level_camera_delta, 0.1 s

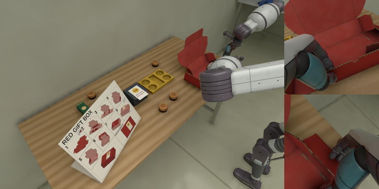R 598 853 1161, -30 90 -32, 39 42 82, 74, tips 22 8 153, 30 100 155, 6 105 154. L 473 860 981, 19 96 19, 67 1 -74, 0, tips 22 -50 152, 28 -67 152, 6 -67 152. Base. Camera 1697, -3 72 69, 100 4 0

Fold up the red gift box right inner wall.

R521489519493499506506t499498500i500507500m500503500 L500512500499500500500t504472487i501517492m500505498 B500500500
